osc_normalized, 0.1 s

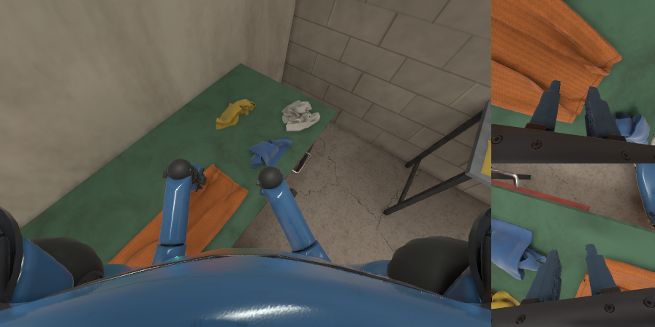R 423 -94 983, 28 -8 -96, -92 26 -29, 34. L 445 190 984, 26 -6 -96, 93 -26 27, 34. Base. Head 0 60. Camera 97 0 1749, 50 0 -87, 0 -100 0

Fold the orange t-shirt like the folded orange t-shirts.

[0.017, 0.069, -0.037, 0.004, 0.036, -0.024, 0.27, 0.061, -0.003, -0.037, 0.006, 0.027, -0.037, 0.27, 0.000, 0.000, 0.000, 0.000, 0.000]
